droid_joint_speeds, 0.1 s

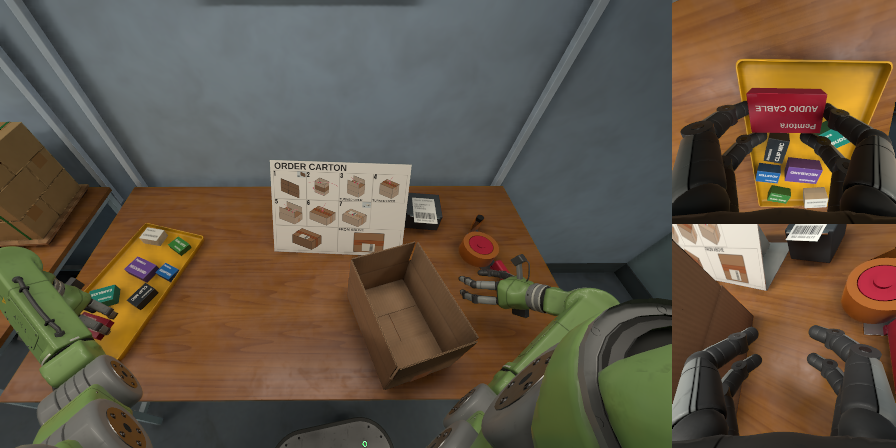R joints 64 -20 49 72 90 -121 69, 406 -440 115, 66 33 -68, 22 -94 -25, 56, tips 18 -36 146, 18 36 147, -18 36 147, -18 -36 147. L joints 40 31 6 69 49 -132 -107, 493 533 91, 4 0 -100, 44 90 2, 74, tips 18 47 146, 18 -43 147, -18 -28 145, -18 28 145. Torso joints 721. Base. Camera 109 -12 804, 63 -12 -77, -18 -98 0

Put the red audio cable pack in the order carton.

[-0.01, 0.00, 0.00, 0.01, -0.01, 0.01, 0.00, 0.56, 0.000, 0.000, 0.000, 0.000, 0.000, 0.000, 0.000, 0.000, 0.000, 0.000, 0.000, 0.000, -0.31, -0.68, 0.53, 0.58, 0.59, -0.61, 1.03, 0.53, 0.000, 0.027, 0.001, 0.000, -0.030, 0.000, 0.000, -0.021, 0.008, 0.000, 0.011, 0.008, 0.000, 0.000, 0.000, 0.00]
